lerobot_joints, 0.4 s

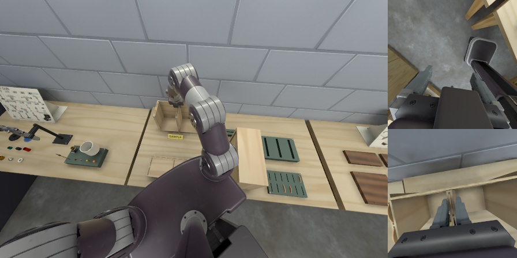R joints 7 43 31 73 -32 19 -119, 564 -292 1011, 26 -21 -94, -63 -78 0, 19. L joints 81 8 36 118 0 18 -81, 105 463 1079, 0 0 -100, 1 -100 0, 94. Torso joints 878. Base. Head -34 60. Camera -3 -36 1737, 41 -28 -87, -57 -82 0
{"right_j1.pos": 7.3, "right_j2.pos": 42.7, "right_j3.pos": 31.3, "right_j4.pos": 72.6, "right_j5.pos": -32.2, "right_j6.pos": 19.1, "right_j7.pos": -119.1, "right_grip.pos": 20, "left_j1.pos": 81.0, "left_j2.pos": 8.4, "left_j3.pos": 35.6, "left_j4.pos": 117.6, "left_j5.pos": 0.3, "left_j6.pos": 18.4, "left_j7.pos": -80.9, "left_grip.pos": 100, "t1.pos": 878.3, "forward.pos": 0.0, "left.pos": 0.0, "turn_left.pos": 0.0, "pan.pos": -34.4, "tilt.pos": 60.1}

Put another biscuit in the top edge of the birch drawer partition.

{"right_j1.pos": 7.0, "right_j2.pos": 41.6, "right_j3.pos": 26.0, "right_j4.pos": 75.0, "right_j5.pos": -22.4, "right_j6.pos": 22.3, "right_j7.pos": -128.6, "right_grip.pos": 1, "left_j1.pos": 81.0, "left_j2.pos": 8.4, "left_j3.pos": 35.6, "left_j4.pos": 117.6, "left_j5.pos": 0.3, "left_j6.pos": 18.3, "left_j7.pos": -80.9, "left_grip.pos": 100, "t1.pos": 878.5, "forward.pos": 0.1, "left.pos": 0.0, "turn_left.pos": 0.0, "pan.pos": -34.4, "tilt.pos": 60.1}
